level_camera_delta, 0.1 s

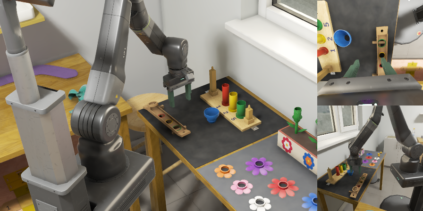R -13 1120 1678, 0 100 0, -83 0 -56, 65. Base. Camera 1966, -5 56 83, 100 9 0

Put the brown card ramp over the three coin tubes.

R459519501500500501500
